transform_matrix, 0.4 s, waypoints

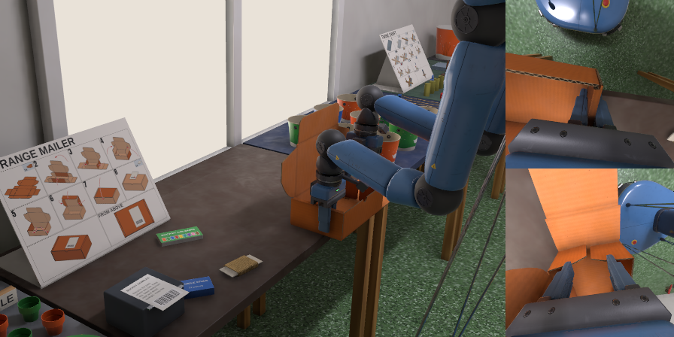R 449 -131 844, 0 14 -99, -100 1 0, 62. L 426 104 789, 0 0 -100, 3 100 0, 13. Base. Camera -217 1376 1513, 53 -76 -37, -82 -57 1
right matrix: -0.010 -1.000 -0.003 0.449 -0.990 0.010 0.141 -0.131 -0.141 0.005 -0.990 0.844; gripper: 0.062
left matrix: -1.000 0.031 0.002 0.426 0.031 1.000 -0.001 0.104 -0.002 -0.001 -1.000 0.789; gripper: 0.013
base: 0.000 0.000 0.000

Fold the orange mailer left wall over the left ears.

right matrix: -0.015 -1.000 -0.020 0.448 -0.990 0.012 0.144 -0.131 -0.144 0.022 -0.989 0.836
left matrix: -0.999 0.034 -0.005 0.428 0.034 0.999 -0.004 0.103 0.005 -0.005 -1.000 0.791; gripper: 0.008
base: 0.000 0.001 0.000
